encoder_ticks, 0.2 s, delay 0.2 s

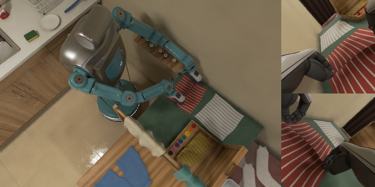R joints 66 -5 -82 47 24 -63 74, 603 17 833, 1 0 -100, 99 -12 1, 0, tips 16 42 123, 21 55 125, 4 56 125. L joints 56 19 -47 54 34 -51 17, 658 200 844, 0 1 -100, -99 16 0, 3, tips 15 -38 124, 21 -57 126, 4 -56 125. Torso joints 345. Base. Camera 609 -483 2226, -19 30 -94, 91 41 -6
2797,1991,1116,2588,2321,1337,2886,0,16,42,123,21,55,125,4,56,125,2687,2259,1508,2663,2440,1464,2243,3,15,-38,124,21,-57,126,4,-56,125,345,0,0,2048

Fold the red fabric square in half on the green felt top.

2797,1991,1116,2588,2321,1337,2886,0,17,53,119,21,48,121,4,52,123,2673,2270,1509,2689,2434,1458,2254,14,15,-31,124,21,-63,125,4,-63,125,345,0,0,2048
